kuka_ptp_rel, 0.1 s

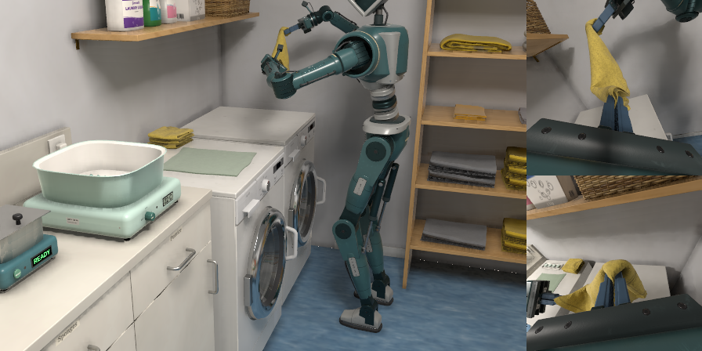R joints 74 64 -47 117 71 -57 25, 540 -215 438, 80 43 -41, 48 -88 1, 5. L joints 62 43 -68 106 121 -22 -84, 493 -13 305, 26 -96 -13, -81 -14 -57, 3. Torso joints 479. Base. Camera -646 2468 703, 42 -85 -32, -90 -44 0

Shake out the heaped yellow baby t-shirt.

R: PTP_REL {A1 -1.26, A2 0.90, A3 -0.01, A4 -0.15, A5 1.56, A6 1.64, A7 -2.20}
R: GRIP(0.0)
L: PTP_REL {A1 5.35, A2 0.59, A3 -4.01, A4 0.81, A5 -3.35, A6 -0.66, A7 4.64}
L: GRIP(0.0)
